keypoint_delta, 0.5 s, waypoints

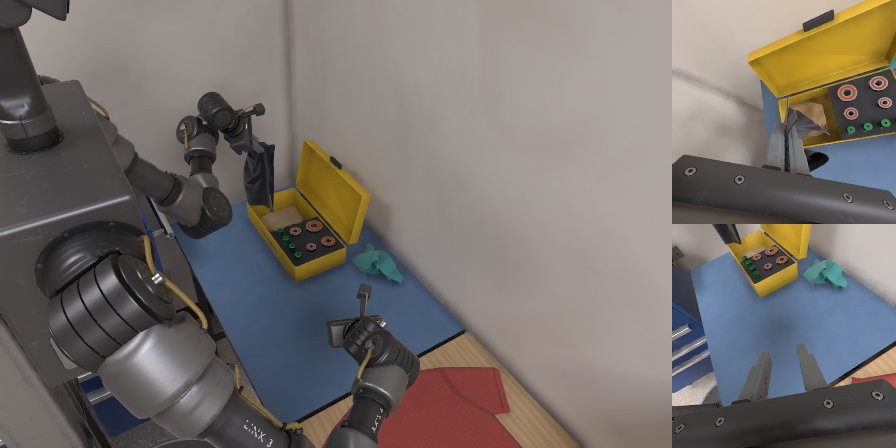R 50 870 682, -14 67 73, 98 0 19, 33. L -200 753 1215, 41 79 46, 14 45 -88, 2. Base. Camera 1072, 2 65 76, 100 -3 0

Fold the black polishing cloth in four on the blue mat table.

R500500500 L493501494491505498508494501 B500500500
